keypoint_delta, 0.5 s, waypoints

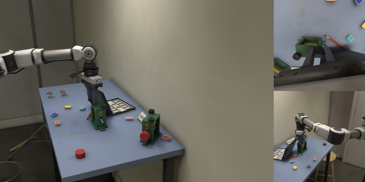R -204 490 1191, -1 100 0, -63 0 77, 32. Base. Camera 603, 0 35 94, 100 0 0

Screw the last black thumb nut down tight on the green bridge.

R500499501519501543482501454 B500500500
